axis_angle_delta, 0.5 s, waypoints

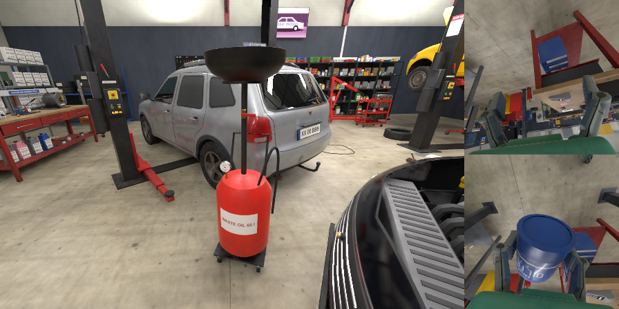R 529 -159 1029, 21 0 -98, 0 100 0, 73. L 552 222 1040, 55 10 -83, -17 99 0, 116. Base. Camera -1154 2458 1409, -90 -24 -36, -26 97 -1

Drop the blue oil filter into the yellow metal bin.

right position: 0.0 0.0 0.0; rotation: 0.88 0.46 -0.09 0.1; gripper: 6.4
left position: 0.1 0.0 0.0; rotation: 0.81 0.58 0.01 0.1
base: 14.1 -1.4 -3.0
